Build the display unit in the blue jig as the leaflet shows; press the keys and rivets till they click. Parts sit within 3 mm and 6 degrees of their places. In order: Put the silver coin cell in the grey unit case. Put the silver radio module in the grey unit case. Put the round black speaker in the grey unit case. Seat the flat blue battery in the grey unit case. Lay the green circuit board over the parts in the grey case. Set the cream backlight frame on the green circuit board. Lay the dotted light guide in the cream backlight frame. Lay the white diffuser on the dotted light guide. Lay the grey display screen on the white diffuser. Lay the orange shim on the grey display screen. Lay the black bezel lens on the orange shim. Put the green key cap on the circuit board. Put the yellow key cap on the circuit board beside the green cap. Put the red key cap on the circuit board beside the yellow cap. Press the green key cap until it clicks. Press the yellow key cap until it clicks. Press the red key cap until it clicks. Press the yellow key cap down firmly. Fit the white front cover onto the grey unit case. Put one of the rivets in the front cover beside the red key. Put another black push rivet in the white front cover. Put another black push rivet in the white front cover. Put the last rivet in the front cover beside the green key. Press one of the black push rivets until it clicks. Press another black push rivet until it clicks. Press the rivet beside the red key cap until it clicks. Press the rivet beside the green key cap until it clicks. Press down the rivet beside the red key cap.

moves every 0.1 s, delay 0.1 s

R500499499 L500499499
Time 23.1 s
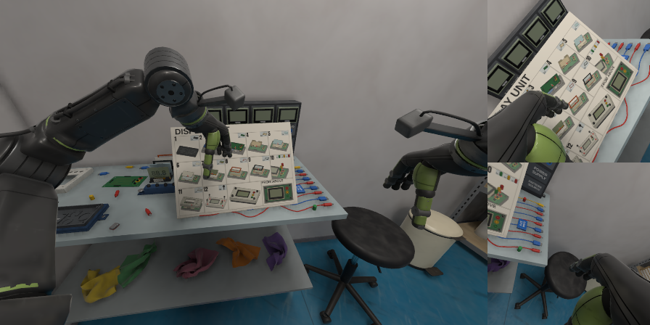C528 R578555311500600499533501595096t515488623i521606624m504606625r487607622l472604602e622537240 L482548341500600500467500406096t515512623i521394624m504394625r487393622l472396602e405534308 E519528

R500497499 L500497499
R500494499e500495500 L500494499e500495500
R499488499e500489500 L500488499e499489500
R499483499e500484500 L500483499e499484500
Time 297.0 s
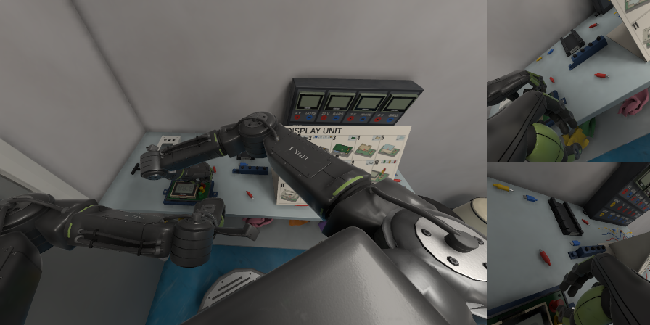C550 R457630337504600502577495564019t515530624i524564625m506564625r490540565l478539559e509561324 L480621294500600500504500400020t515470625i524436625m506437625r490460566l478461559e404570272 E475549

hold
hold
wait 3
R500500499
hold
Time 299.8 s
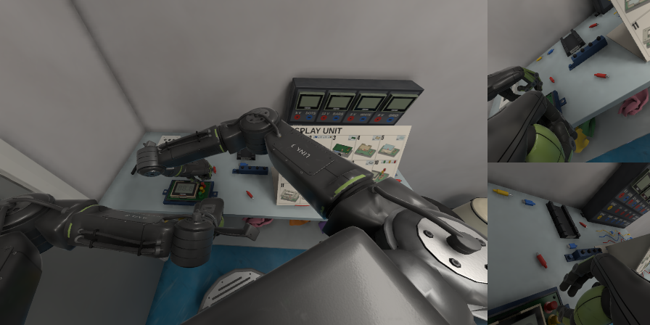C550 R457626336505600502576495565019t515530624i524564625m506564625r490541566l478539559e509560324 L480621294500600500504500400000t522456582i517452625m506456574r490460567l477461561e404570272 E475549

R516472491499488501500e520467512 Lt499500499
R522472488499484501500e527465512
R525472487499483501500e529467510 L501499499
R525472486499482501500e530465507 L497500501501502500500i500499500
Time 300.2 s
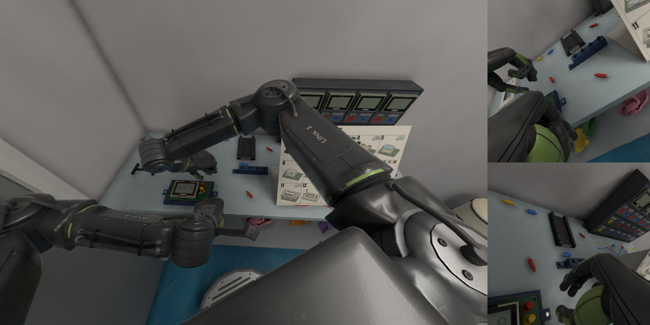C550 R465614333503600502563497578019t515530624i524564625m506564625r490541566l478539559e517547328 L480622294500600500504500400000t521456581i517453624m506456574r490460566l477462560e404570272 E475549

R524473486499482501500e528465503 L490501505502505500500
R523473486499483501500e531470502 L482501509504509499500
R522473486499483501500e532477501 L474502514506513498500i500498501
R519477488499485500500 L470503517506515498500i500498501
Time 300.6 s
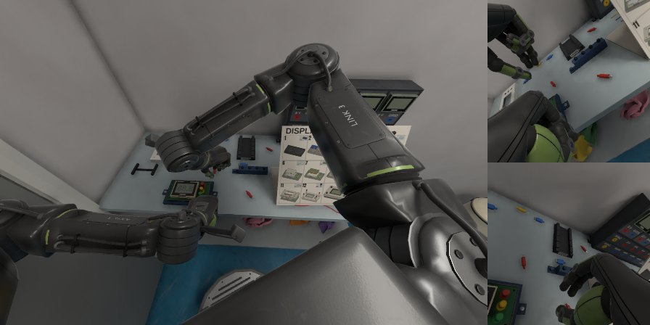C550 R475603327500600501540499592019t515530624i524564625m506564625r490541566l478539559e530532330 L474622297501600504493504400000t521456580i518454624m506456574r490460566l477462560e397568267 E475549

R514483491499489500500 L469503518506516498500e463485462
R509489495499494500500 L468503519507516497500e467484461
R504495498500498500500 L468503519507516497500
L468503518507516498500
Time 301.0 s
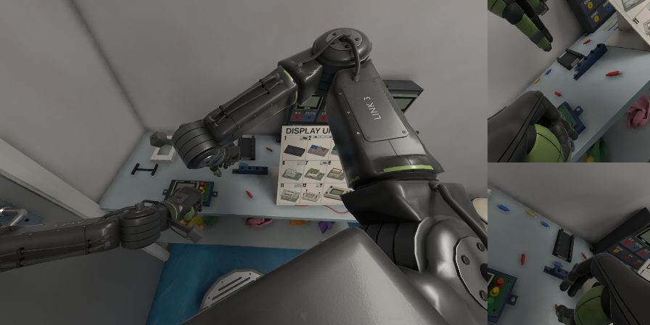C550 R481596324500600500526500597019t515530624i524564625m506564625r490541566l478539559e541526331 L458624307507599514467516407000t521456580i518452625m506456574r490460566l477462560e379560247 E475549

L469503517507516498500
L475502515506514497500
R501499499 L481501511505510498500
L489500506503506499500
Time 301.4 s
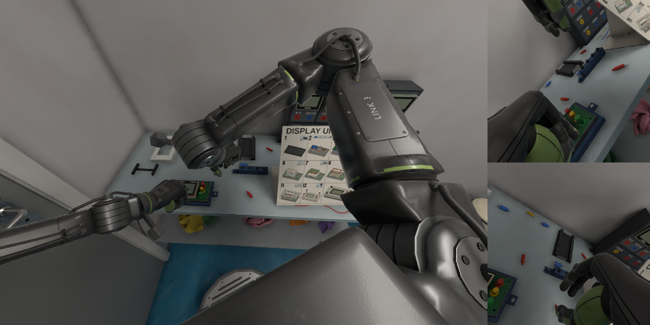C550 R481597324500600500526500597019t515530624i524564625m506564625r490541566l478539559e541526330 L447626314513597521450525417000t521456580i518452625m506456574r490460566l477462560e374555239 E475549

L497499502
hold
hold
hold
hold
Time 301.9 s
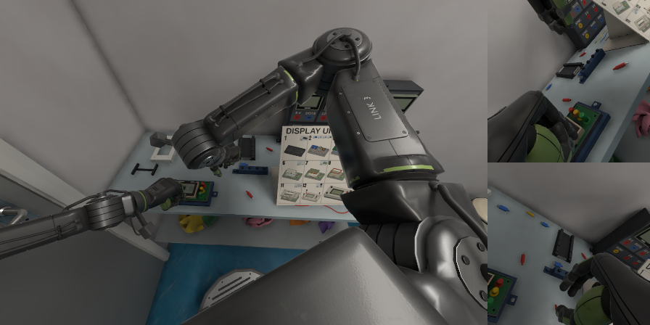C550 R481596324500600500526500597019t515530624i524564625m506564625r490541566l478539559e541526330 L445626315514597521448525419000t521456580i518452625m506456574r490460566l477462560e374554239 E475549

L507500509
L514500520
L519500528
L521500530e519500532
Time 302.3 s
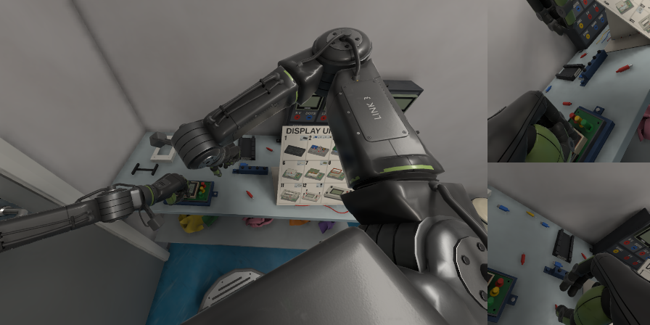C550 R481596324500600500526500597019t515530624i524564625m506564625r490541566l478539559e541526331 L450626323514597521448525418000t521456580i518452625m506456574r490460566l477462560e378554248 E475549

L519500527e519499529
L514499521501500500500e515499521
L507499510
hold
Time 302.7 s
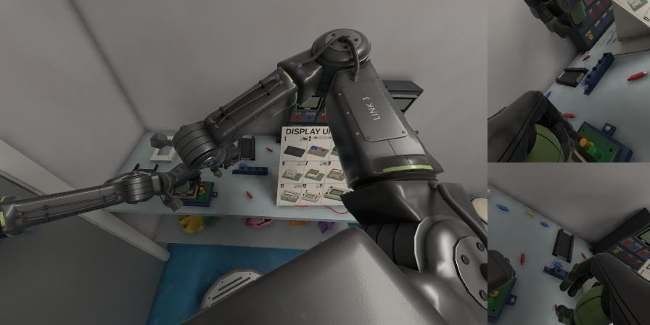C550 R481597324500600500526500597019t515530624i524564625m506564625r490541566l478539559e540527330 L456627332514597521448525419000t521456580i518452625m506456574r490460566l477462560e384555256 E475549

L500499499
hold
L500500498
L500505491
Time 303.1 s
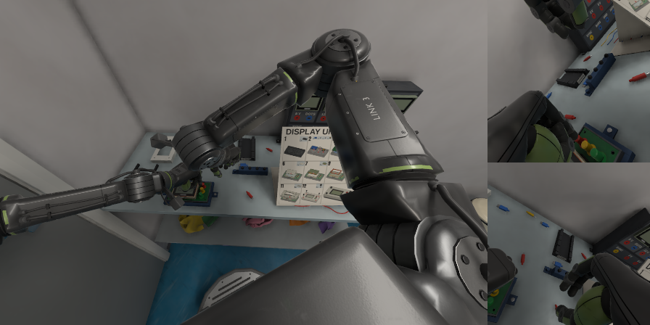C550 R481597324500600500526500597019t515530624i524564625m506564625r490541566l478539559e540527330 L456627332514597522448526419000t521456580i518452625m506456574r490460566l477462560e385555257 E475549

L499510483
L499513485
L500513492
L501509496
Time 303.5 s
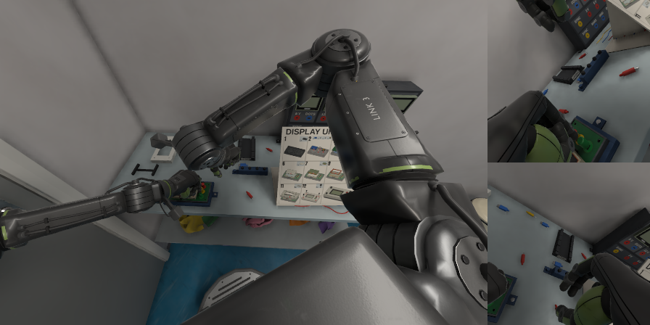C550 R481597324500600500526500597019t515530624i524564625m506564625r490541566l478539559e541527331 L456632327514597522448526419000t521456580i518452625m506456574r490460566l477462560e383560253 E475549

L500505498
L500505498
L499506498i499501500
L499506498
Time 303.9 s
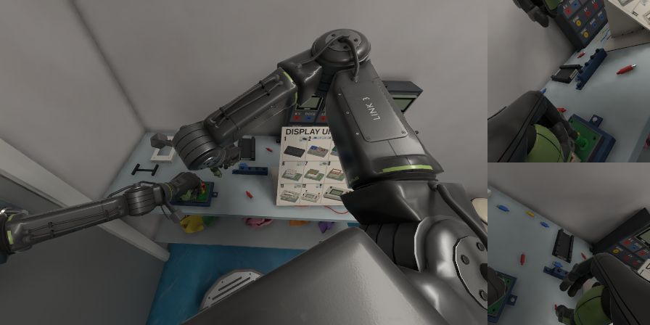C550 R481597324500600500526500597019t515530624i524564625m506564625r490541566l478539559e540527331 L456634327515596522448527419000t521456580i517451625m506456574r490460566l477462560e382563252 E475549

hold
hold
L499508498
L498510497
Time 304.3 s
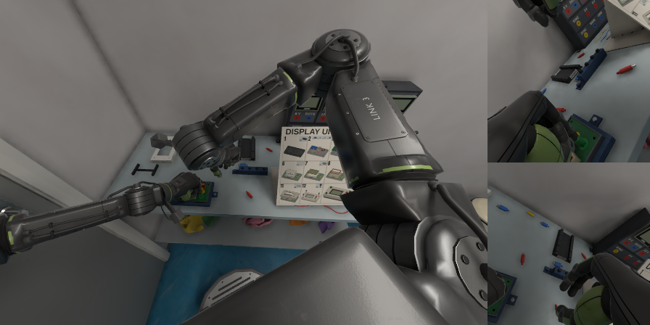C550 R481597324500600500526500597019t515530624i524564625m506564625r490541566l478539559e540527331 L456634327515596523448527419000t521456580i517452624m506456574r490460566l477462560e382563252 E475549

L498512496
L498514496
hold
L498514496
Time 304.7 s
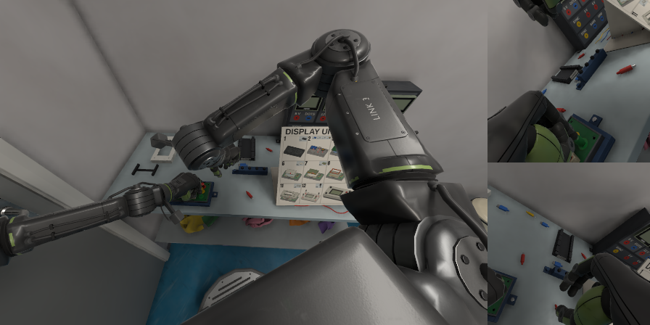C549 R480597325500600500526500597019t515530624i524564625m506564625r490541566l478539559e540527331 L456634327515596523448528419000t521456580i517452625m506456574r490460566l477462560e382564252 E475549

Li500499500
L497514496
hold
L497514497
L498514497
L499514497
L499514496i499499500
hold
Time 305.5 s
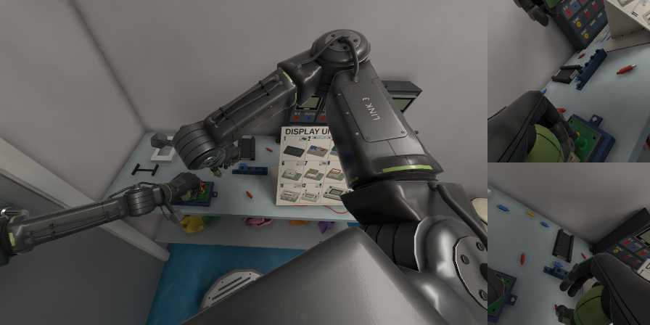C549 R480597325500600500526500597019t515530624i524564625m506564625r490541566l478539559e540527331 L456634328515596523448528419000t521456580i517453624m506456574r490460566l477462560e382564252 E475549

hold
L498513496
L498510496
L499505497
L499501498i499498500
L500497499
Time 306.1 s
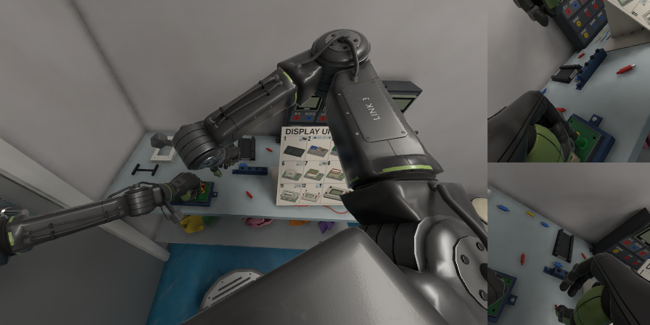C550 R480597325500600500526500597019t515530624i524564625m506564625r490541566l478539559e540527331 L456634327515596522448527419000t521456580i517452624m506456574r490460566l477462560e382563252 E475549

L500492501
L501488503
L502492510i500499500
L502499515
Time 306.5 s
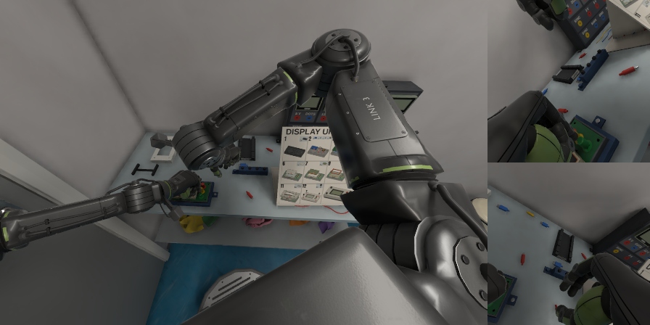C550 R481597324500600500526500597019t515530624i524564625m506564625r490541566l478539559e541527330 L456631328514597522448526419000t521456580i517453624m506456574r490460566l477462560e382560253 E475549

L502505511i500499500
L500508504i500499500
L500507499
L500504498i500499500
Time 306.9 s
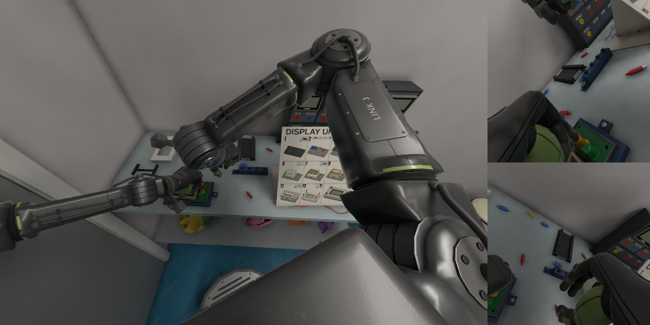C550 R481597324500600500526500597019t515530624i524564625m506564625r490541566l478539559e540527330 L456633332514597522448526419000t521456580i518455624m506456574r490460566l477462560e385561256 E475549

L499506498
L498507498
hold
hold
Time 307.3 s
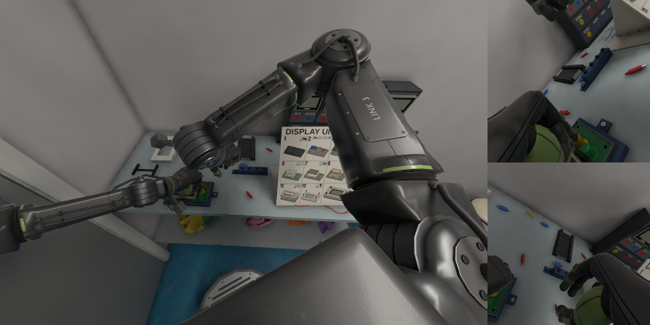C550 R481597324500600500526500597019t515530624i524564625m506564625r490541566l478539559e540527331 L456633333515596522448527419000t521456580i518454624m506456574r490460566l477462560e385562256 E475549

L498509497
L498511496
L497514496i499499500
L497516496
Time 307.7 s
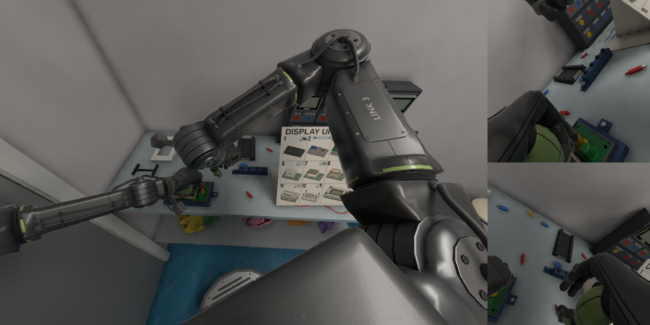C549 R481597325500600500526500597019t515530624i524564625m506564625r490541566l478539559e540527331 L456634333515596523448528419000t521456580i518454624m506456574r490460566l477462560e384563256 E475549

Li499499500
Li499498500
L496516496
L496516495498499502500
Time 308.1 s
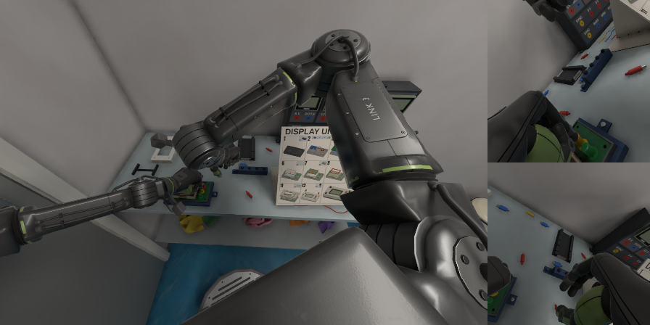C549 R480597325500600500526500597019t515530624i524564625m506564625r490541566l478539559e540527331 L456634333516596523448528420000t521456580i518454624m506456574r490460566l477462560e384563256 E475549

L496516496
L496516498i499498500
L497516498
hold
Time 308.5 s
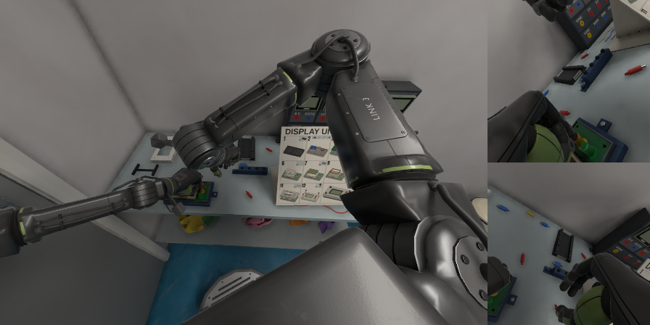C549 R480597325500600500526500597019t515530624i524564625m506564625r490541566l478539559e540527331 L456634333516596524448528419000t521456580i517454624m506456574r490460566l477462560e384563256 E475549

L497516497
L498516496
L497516496
L497515497i499497500
L497511498i499497500e502499504
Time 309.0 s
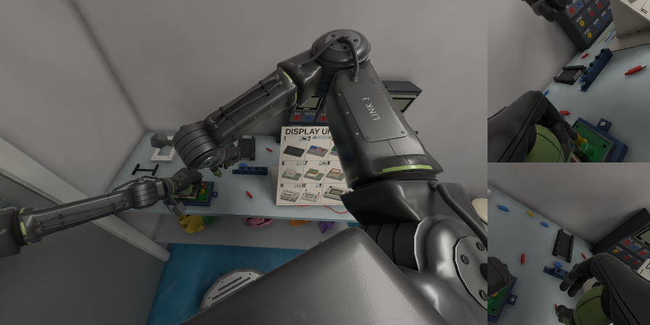C549 R480597325500600500526500597019t515530624i524564625m506564625r490541566l478539559e540527331 L456634333516596523448528419000t521456580i517453624m506456574r490460566l477462560e384563256 E475549

L498507499i499496501
L499503500i499495501
L500498501i499495501
L500493501i499494501
